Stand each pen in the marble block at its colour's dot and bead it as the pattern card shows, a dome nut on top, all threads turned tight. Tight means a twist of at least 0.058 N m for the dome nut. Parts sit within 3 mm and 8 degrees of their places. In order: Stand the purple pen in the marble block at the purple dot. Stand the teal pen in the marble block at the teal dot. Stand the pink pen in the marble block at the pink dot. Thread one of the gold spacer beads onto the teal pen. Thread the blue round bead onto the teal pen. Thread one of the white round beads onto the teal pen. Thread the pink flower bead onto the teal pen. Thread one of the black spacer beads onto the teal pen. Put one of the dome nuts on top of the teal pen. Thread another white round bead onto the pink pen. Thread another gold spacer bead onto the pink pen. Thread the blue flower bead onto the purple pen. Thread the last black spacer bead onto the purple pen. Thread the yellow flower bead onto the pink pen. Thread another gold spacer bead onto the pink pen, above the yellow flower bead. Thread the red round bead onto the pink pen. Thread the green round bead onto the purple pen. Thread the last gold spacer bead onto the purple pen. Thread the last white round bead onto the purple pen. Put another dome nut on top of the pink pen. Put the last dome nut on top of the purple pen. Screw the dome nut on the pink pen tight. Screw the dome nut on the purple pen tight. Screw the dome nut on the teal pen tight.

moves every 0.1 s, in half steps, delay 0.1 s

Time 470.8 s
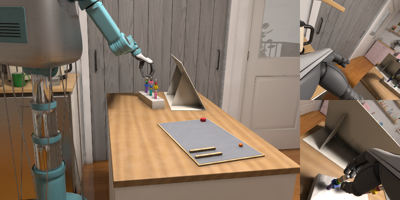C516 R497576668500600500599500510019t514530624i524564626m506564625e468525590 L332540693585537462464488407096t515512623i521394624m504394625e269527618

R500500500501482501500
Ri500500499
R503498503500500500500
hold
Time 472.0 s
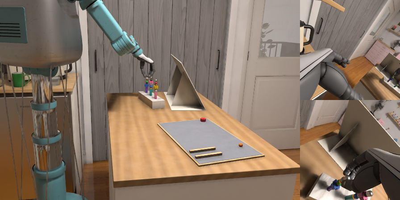C516 R498576669500600500598500520008t515535625i524559625m506559625e469524591 L332540693585537462464488407096t515512623i521394624m504394625e269527618

R499500499500506500500t502518493i498493497m500493496
R500500497500512500500
R500500497500540500500t502516494i499491497m499491496
R499500499500570500500t501517494
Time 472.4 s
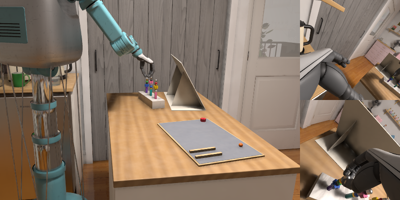C516 R498576669500600500599500511005t515538623i523558625m506558624e466526594 L332540693585537462464488407096t515512623i521394624m504394625e269527618

R497498500500584500500t501515494i499492497m500493497e462502581
R499498501500588500500t503516494m500493497
R501498501500588500500t504515495
R501498501499588499500t505514495i498495498
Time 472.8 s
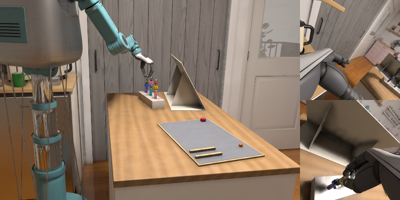C516 R497576669499600501587501451003t512539623i524556624m506558625e458524612 L332540693585537462464488407096t515512623i521394624m504394625e269527618

R501500501499588499500t506513496i498496499
R501500501500582500500t508512496i498497499m500493497
R500498500500550500500t506511496i499497499m500494498
R499498499499518501500t506510496m500495498
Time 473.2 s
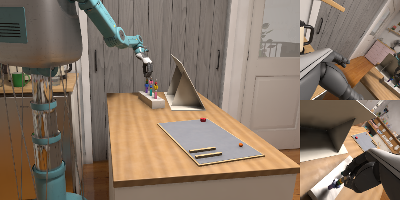C516 R498576669500600501544501410003t511539623i524557624m506558625e455515628 L332540693585537462464488407096t515512623i521394624m504394625e269527618

Rt504510497i499497499
R501500499t504509497
Ri499496499
hold
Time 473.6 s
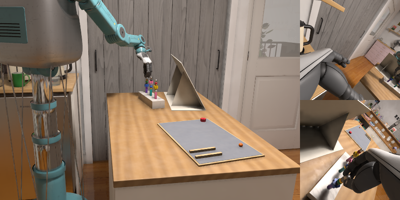C516 R497576669499600500542501409003t512539623i524557624m506559625e456514628 L332540693585537462464488407096t515512623i521394624m504394625e269527618

Rt503507498i499497499m500496499
R500500500500498500500t501502499i499499499m500499499
R500500500500494500500t500499500i500501500m500501500
R500500500500492500500t500499500i500502500m500501500
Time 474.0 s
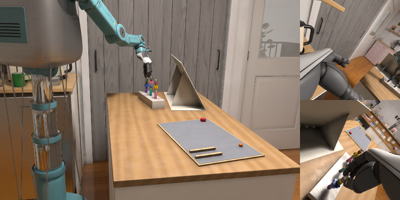C516 R498576669500600500544501410005t511538623i524557624m506560625e455515628 L332540693585537462464488407096t515512623i521394624m504394625e269527618

R501500499500488500500t501499500i500503500m500502500
R501500499501462499500t501498500i500503500m500502500
R500500500501434499500t501497500i500504500m500504500e509546428
R496500498500418500500t500497500
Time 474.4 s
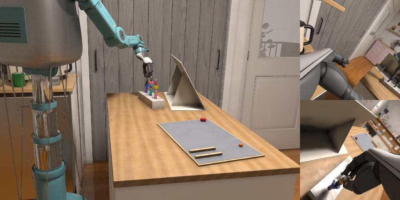C516 R498576669500600501566501425011t512536623i524561624m506562625e456521619 L332540693585537462464488407096t515512623i521394624m504394625e269527618

R497500497499416501500t501496500m500501500
R499502499500416500500t502496501i500501501
R500502500500418500500t503497501i500501501
R499500499500418500500
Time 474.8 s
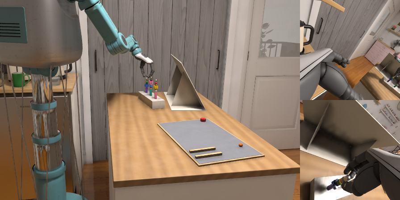C516 R497576669500600500598500478017t513531624i524563625m506563625e462526602 L332540693585537462464488407096t515512623i521394624m504394625e269527618

R500500497501422501500t502499500m501500500e546490422
R500500497501450501500
hold
hold
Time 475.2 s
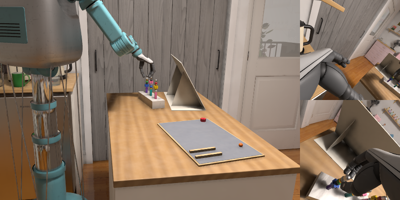C516 R497576668500600500599500515018t515530624i524563625m507563625e468525591 L332540692585537462464488407096t515512623i521394624m504394625e269527618

hold
R501500501500504500500t500502500i500497500m500498500
R503500500500506500500t500504500i500495500m500496500
R501500501500508500500t500504500i500495500m500495500
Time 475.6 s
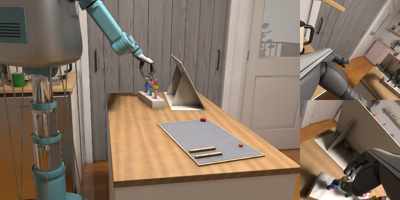C516 R497576668500600500599500513015t515532624i524561626m507562625e468525591 L332540692585537462464488407096t515512623i521394624m504394625e269527618

R501500501500508500500t500504500i500495500m500495500
R501500501500508500500t500504500
R501500499500506500500t500504499i499497499
R499500499500506500500t501511496i498494497m499495497
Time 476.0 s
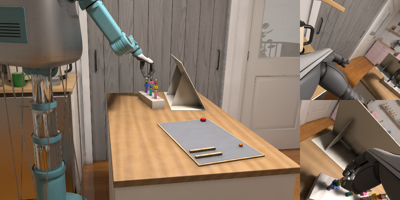C516 R498576669499600500600501508007t515535624i524557626m507558625e467525593 L332540693585537462464488407096t515512623i521394624m504394625e269527618

R499500499500514500500t501514494i498493497m499493496
R499500501500548500500t501512496i499495498m499494497
R500500503500586500500i499494498
R500500503500604500500t502514496i499493498m500493498
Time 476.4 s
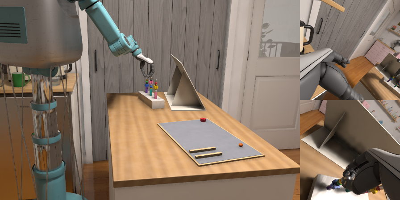C516 R498576669499600501596501474004t513537623i523555625m506557625e461526602 L332540692585537462464488407096t515512623i521394624m504394625e269527618

R500500503499608499500t504516494m500491496
R501500501499608499500t506518493i499494498
R501500501499600501500t505517494m499489495
R499498501499562501500t505515495i499497499m499490496
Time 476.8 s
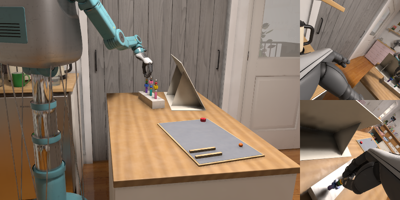C516 R498577669499600501551501414003t512537623i524552624m507559625e455517625 L332540693585537462464488407096t515512623i521394624m504394625e269527618

R500498500499522499500t506514496m499491496
Rt506509498i499499500m499492497
Rt507510497
R500500500t507509497
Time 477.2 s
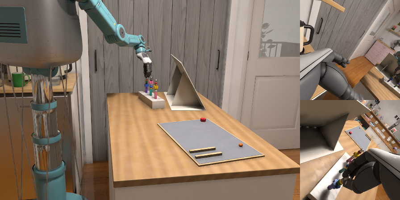C516 R498576669500600500542500409004t513537624i524553625m506559626e455514628 L332540692585537462464488407096t515512623i521394624m504394625e269527618

Rt506508498i499499500m500493497
R499500499t504506498
R496500498t499502499i500502500m500494497
hold
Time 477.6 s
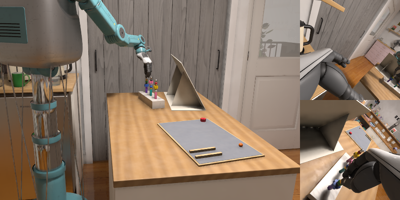C516 R498576669500600500542500409004t518537624i523553625m506558626e455515628 L332540693585537462464488407096t515512623i521394624m504394625e269527618

Rm500494497
Rt499505498i500499500m500494497
Rt499508498i500498500m500493497
Rt499504499i500499500m500496499
R500500500500496500500t500499500i500501500m499500500
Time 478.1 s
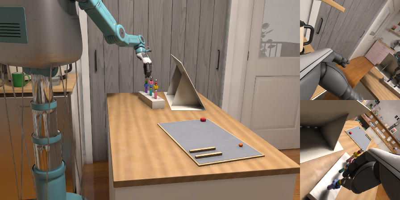C516 R497576669500600500542500409004t517537624i523554625m506558625e455515628 L332540693585537462464488407096t515512623i521394624m504394625e269527618

R500500500500494500500i500502500m500501500
R500500500500494500500t500498500i500503500m500502500
R500500500500476500500t500498500i500503500m500502500e507520472
R501500499500442500500t500497500i500503500m500503500
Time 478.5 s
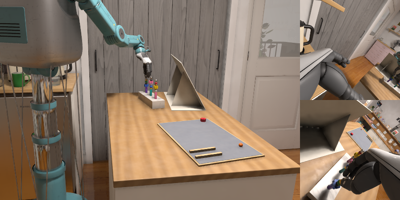C516 R497576669500600500550500414009t517534624i523557625m506560626e455517625 L332540693585537462464488407096t515512623i521394624m504394625e269527618

R500500497500418500500t500496500i500504500m500504500
R499500499500410500500t499497500i500505500
R499500499500410500500
R499500499501412501500t499499500i500503500
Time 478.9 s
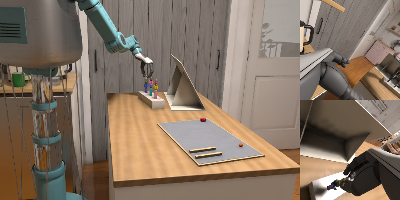C516 R497576669500600500592500460017t516531624i523562625m506564626e459526607 L332540692585537462464488407096t515512623i521394624m504394625e269527618

R499500499501432501500
R499500499500466500500t499499500
hold
hold
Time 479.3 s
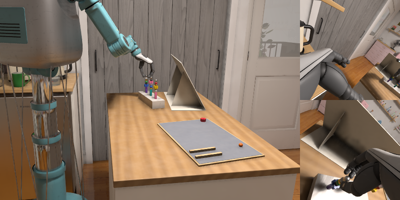C516 R497576668500600500600500491018t516530624i523563625m506564626e463527597 L332540692585537462464488407096t515512623i521394624m504394625e269527618

hold
R499500501501504501500t500504501i500497501m500494500
R496500501500506500500
R496500501500506500500i500496500m500494499
